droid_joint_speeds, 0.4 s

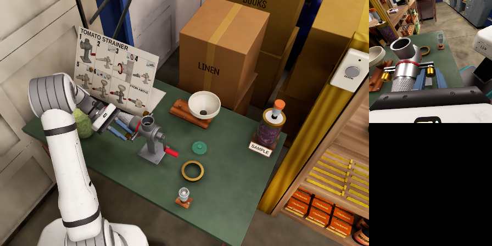R joints -20 38 106 -40 84 -22, 482 5 156, -31 -79 -53, -91 40 -7, 24. Torso joints 489. Camera -137 -260 1111, 59 4 -81, 9 -100 2

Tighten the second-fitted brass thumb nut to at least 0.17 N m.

[0.00, -0.01, 0.01, 0.00, -0.01, 0.00, 0.65, 0.000]
